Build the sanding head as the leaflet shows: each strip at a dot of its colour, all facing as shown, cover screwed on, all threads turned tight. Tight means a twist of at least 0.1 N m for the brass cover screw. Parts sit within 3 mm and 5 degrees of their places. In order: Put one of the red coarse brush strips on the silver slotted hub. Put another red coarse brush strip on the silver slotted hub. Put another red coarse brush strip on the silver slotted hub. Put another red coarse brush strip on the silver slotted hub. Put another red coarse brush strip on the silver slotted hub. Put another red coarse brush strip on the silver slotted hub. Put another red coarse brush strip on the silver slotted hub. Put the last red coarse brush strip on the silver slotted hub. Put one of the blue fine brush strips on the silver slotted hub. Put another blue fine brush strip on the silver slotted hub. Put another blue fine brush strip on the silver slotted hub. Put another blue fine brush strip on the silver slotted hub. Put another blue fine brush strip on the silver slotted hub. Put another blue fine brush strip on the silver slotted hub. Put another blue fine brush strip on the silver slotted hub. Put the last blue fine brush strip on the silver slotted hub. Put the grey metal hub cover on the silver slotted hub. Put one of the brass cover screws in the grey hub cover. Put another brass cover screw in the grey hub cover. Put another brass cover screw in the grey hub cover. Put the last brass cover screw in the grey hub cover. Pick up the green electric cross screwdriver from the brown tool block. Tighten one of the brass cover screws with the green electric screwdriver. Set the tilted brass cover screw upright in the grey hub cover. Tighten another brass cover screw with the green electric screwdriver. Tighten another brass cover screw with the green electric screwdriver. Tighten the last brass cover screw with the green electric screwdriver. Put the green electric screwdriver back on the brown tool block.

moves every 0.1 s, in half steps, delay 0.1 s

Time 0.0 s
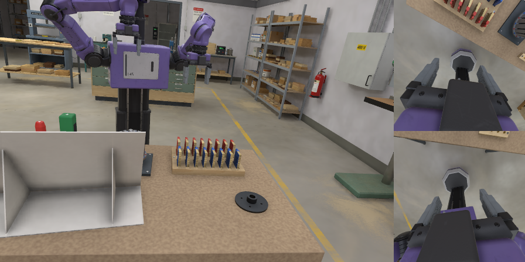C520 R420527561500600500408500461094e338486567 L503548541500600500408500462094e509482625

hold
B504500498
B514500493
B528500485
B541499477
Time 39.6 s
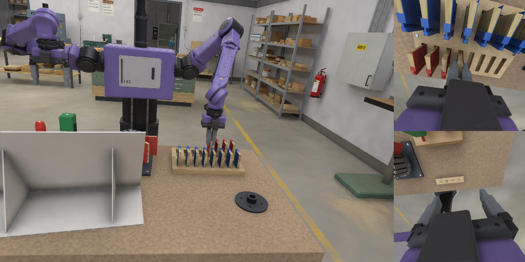C520 R369555491500600500402500481094e306524542 L525604504500600500401500490011e537489559

L486348498500506500500
L463340491501516502500
L425360481503534501500
L385392469502552499500e464478494
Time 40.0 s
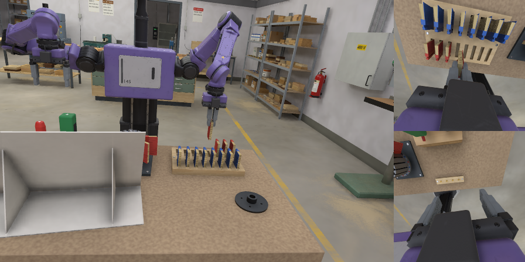C520 R369555491500600500402500481094e306524542 L522580503500600499400500494011e536482572

L351430458502566499500e458488456
L331464452500574500500e451498426
L323486449501578502500e441504408
L317496450499580503500e433512401
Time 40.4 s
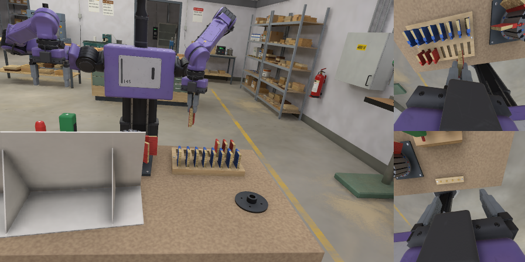C520 R368555491500600500402500481094e306524542 L498569496501600501405501531011e529478568

L317500450499582503500e424520401
L315502450499582503500e418530401
L315502450499582503500
L315502450499582503500
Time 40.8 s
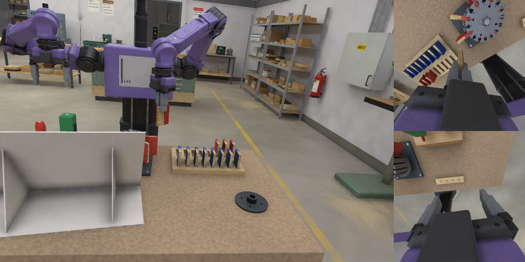C520 R368555491500600500402500481094e306524542 L468568487501600500429501570011e516481551

L317502451499580503500
L325502454499576503500
L347512462499566503500e400566436
L378528470499552503500
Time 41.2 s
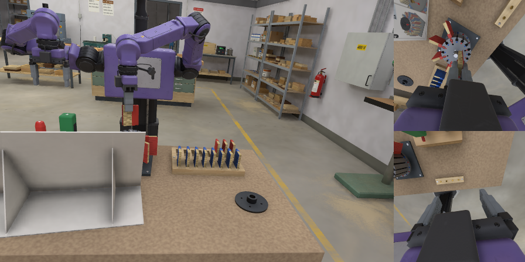C520 R368555491500600500402500481094e306524542 L439568479501600500467500594011e498489537

L418540480499536503500
L456542489
L480532496
hold
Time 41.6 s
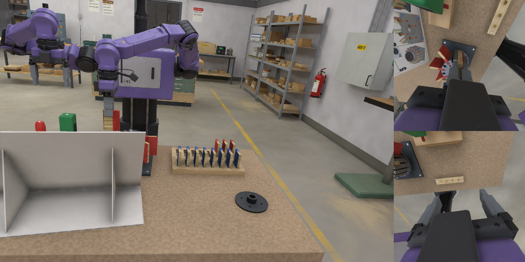C520 R368555491500600500402500481094e306524542 L426574475500600500486500599011e487498530

hold
hold
hold
L500502500
L500504500500502500500
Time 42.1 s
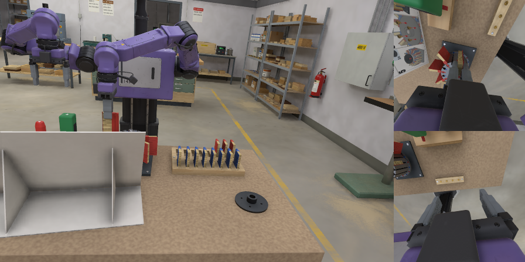C520 R368555491500600500402500481094e306524542 L425576475500600500486500599011e486499529

L500510500
L500518500
L500534500
L501550502
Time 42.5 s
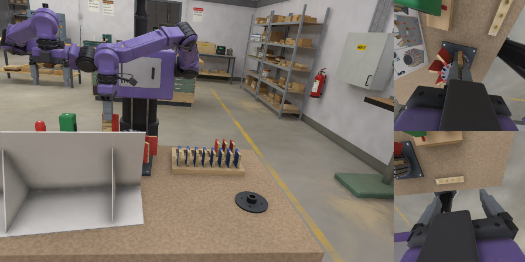C520 R368555491500600500402500481094e306524542 L425578475500600500487500599011e486500529

L500570500
L500582500
L500580500
L500566500
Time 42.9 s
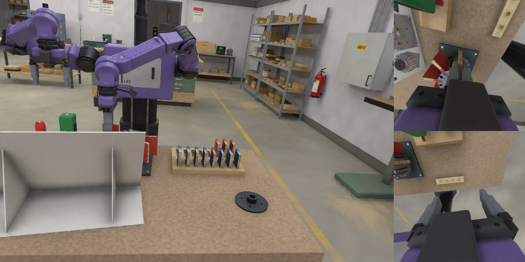C520 R368555491500600500402500481094e306524542 L425589475500600500487500599011e485503527

L500546500
L500528500
hold
hold
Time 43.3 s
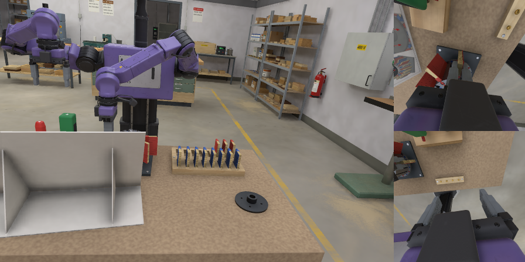C520 R368555491500600500402500481094e306524542 L425597475500600500487500599011e484507525

hold
hold
L500500500500500500510
L500500500500500500504
hold
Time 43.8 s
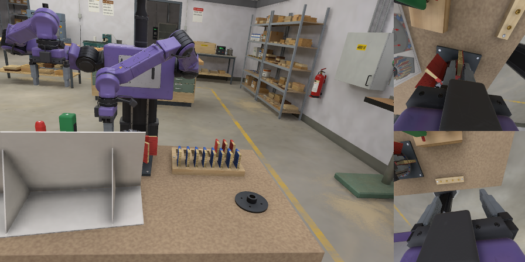C520 R368555491500600500402500481094e306524542 L425597475500600500487500599021e484507525

hold
L500488500e506500499
L500464500
L500440500
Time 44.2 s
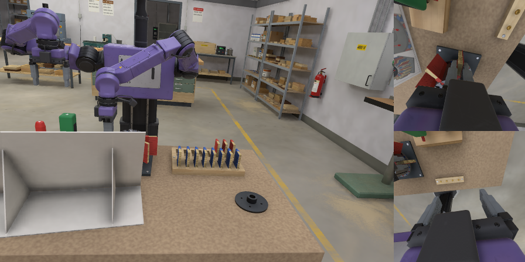C520 R368555491500600500402500481094e306524542 L425596475500600500487500599015e484507525

L501424502
L513430505500494500500
L533452509502486499500
L567476518502472499500
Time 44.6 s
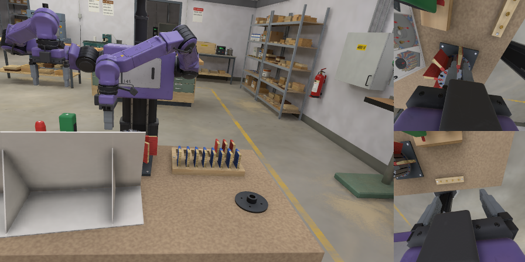C520 R368555491500600500402500481094e306524542 L426585476500600500485500599015e486503527

L609490527502456499500e580450532
L645496537500442500512e602440546
L668498545500434500500e612440559
L676500549500428500500e609442571
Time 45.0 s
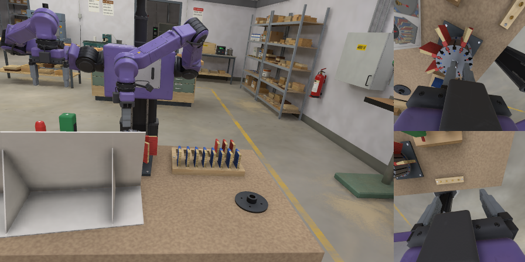C520 R368555491500600500402500481094e306524542 L444583480500600500461500592027e497494532

L680500552502426499500e604450578
L681500549502426499500
L681500549502426499500
L681500549502426499500
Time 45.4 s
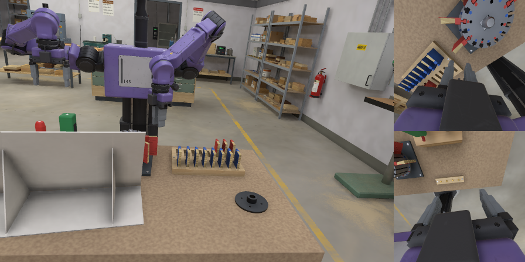C520 R368555491500600500402500481094e306524542 L474583488500600499427500568027e515485545

L682500551502426499500e578482590
L682500551502426499500e573490588
L681502549502426499500e565496585
L673510547504428498500e551502573
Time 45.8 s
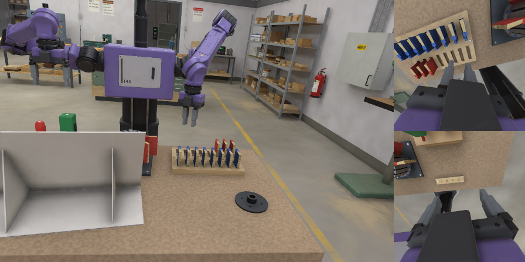C520 R368555491500600500402500481094e306524542 L504583497499600500405499532027e529482560

L656526543504436498500
L628552534502448499500
L592582524501464497500
L557600514501478497500
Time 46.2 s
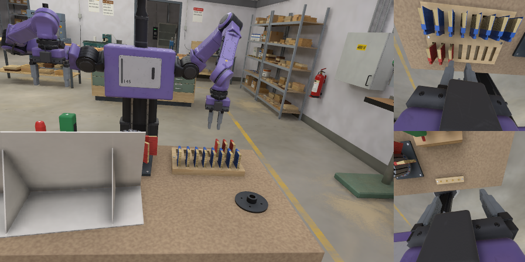C520 R369555491500600500402500481094e306524542 L528588503498600500400498497027e537483570

L529602506
L512586501e509532452
L504564500499498498500
L501538502
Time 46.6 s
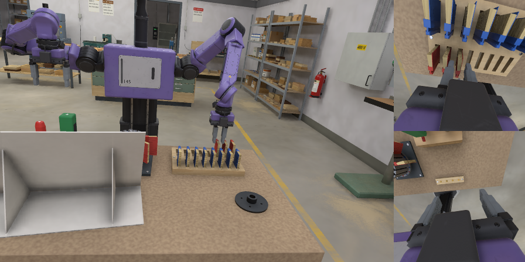C520 R368555491500600500402500481094e306524542 L533604505499600501400499490027e539488563

L501518502
hold
L500502500
hold
hold
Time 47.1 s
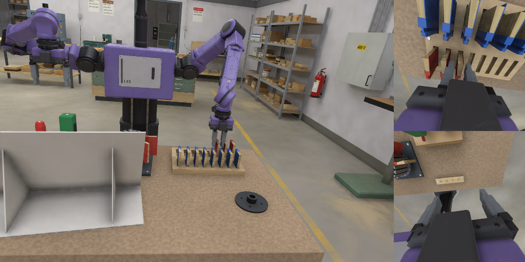C520 R368555491500600500402500481094e306524542 L533607505500600501401500490027e540490561

L500500500500500500473
hold
hold
hold
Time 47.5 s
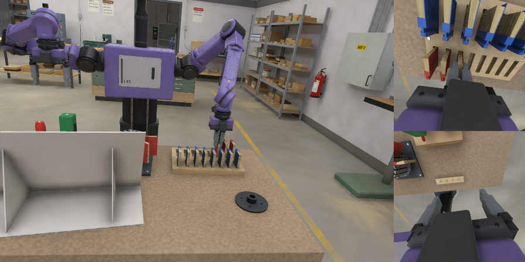C520 R368555491500600500402500481094e306524542 L533607505500600501401500490011e540490560

L500486500
L500464500
L500422500
L498376501500502500500e491458572
L484346499500510500500e485454584
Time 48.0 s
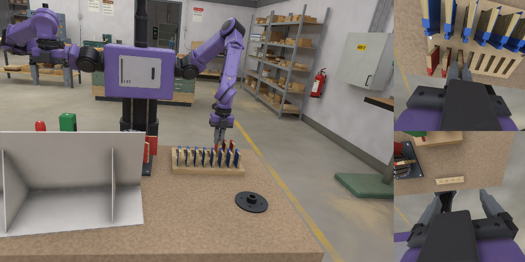C520 R369555491500600500402500481094e306524542 L533602505500600500401500490011e539488564

L458338495500526500500e482458576
L421360490502550499500e478468548
L381392484502578499500
L345432478502598499500
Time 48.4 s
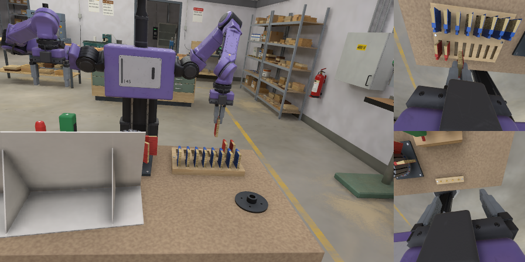C520 R369555491500600500402500481094e306524542 L528577504500600500400500502011e536481576

L325464477503612501500
L316486476501618502500e471506423
L311496476501622502500e466514410
L310500474499622503500
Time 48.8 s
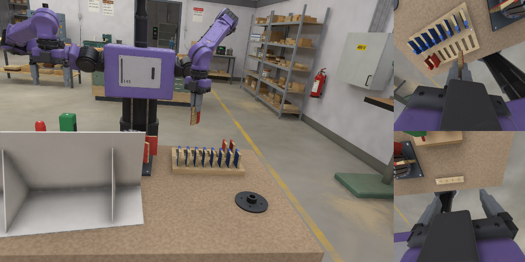C520 R368555491500600500402500481094e306524542 L501568500501600501418501558011e531479570

L308502475500622504500
L308500475500622504500
L307500476500622504500
L311500476499620503500e411544400
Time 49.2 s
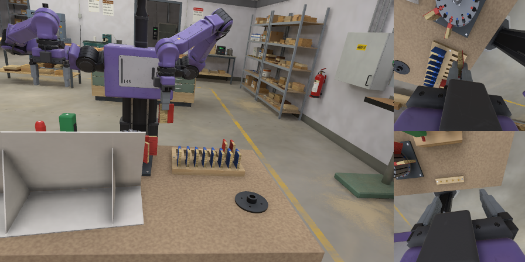C520 R369555491500600500402500481094e306524542 L470568496501600501475500597011e522482553

L319502479499614503500e405552407
L342512482500600504500
L373528486500580504500
L413540491500554504500
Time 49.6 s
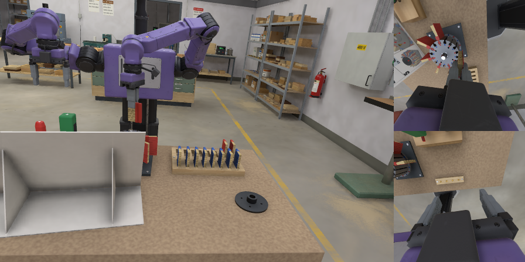C520 R368555491500600500402500481094e306524542 L441569491502600500539499592011e506489538

L452540496499530503500
L478530499499514503500
hold
hold
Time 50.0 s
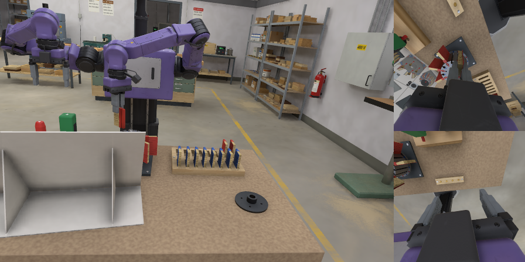C520 R368555491500600500402500481094e306524542 L430575490500600500560500580011e499495531

L500502500
hold
hold
L500502500
L500504500
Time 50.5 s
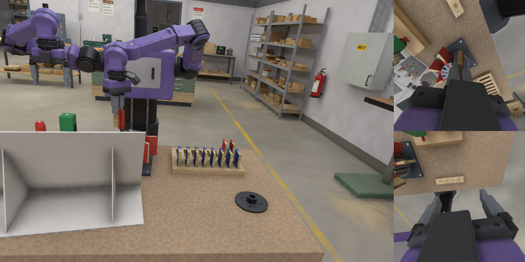C520 R368555491500600500402500481094e306524542 L429576490500600500561500579011e499496531

L501510502
L501518502
L501534502
L500550500
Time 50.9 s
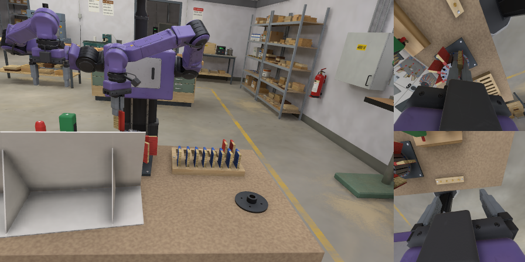C520 R368555491500600500402500481094e306524542 L429578490500600500561500579011e498496531

L500570500e495532478
L500582500e493538475
L500580500e492538477
L500568500e490530483
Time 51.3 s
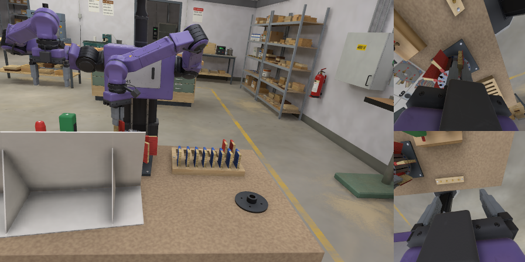C520 R368555491500600500402500481094e306524542 L429589490500600500561500579011e497500528

L500546500e492522488
L500526500e495512494
L500512500e498506496
Le499502498
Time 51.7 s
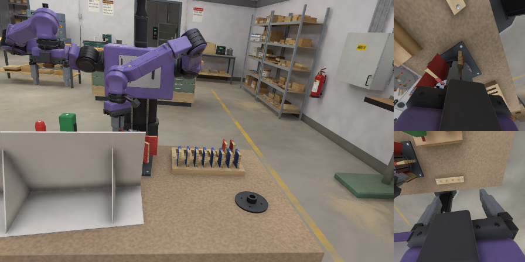C520 R368555491500600500402500481094e306524542 L429597490500600500561500580011e496505526

hold
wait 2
L500500500500500500510
L500500500500500500504
hold
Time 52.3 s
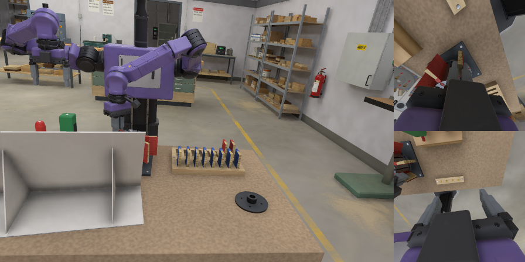C520 R368555491500600500402500481094e306524542 L429597490500600500561500580015e496505525

hold
L501486502
L501464502
L500440500
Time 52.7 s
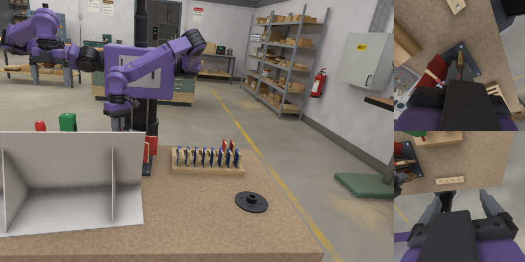C520 R368555491500600500402500481094e306524542 L429597490500600500561500580015e496505525

L500424500
L514430502500492500500
L534450507500480500500e532470523
L572476509502458499500
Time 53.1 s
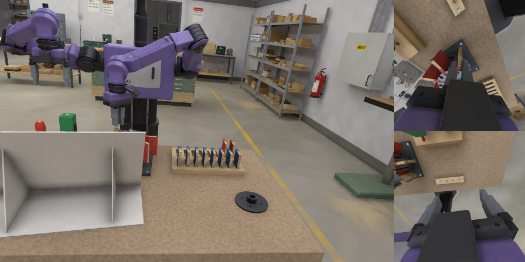C520 R368555491500600500402500481094e306524542 L430586490500600500560500580015e498499529

L614492514502434499500
L650498520502412499512
L674498524499400498500e600450575
L683498526501392497500
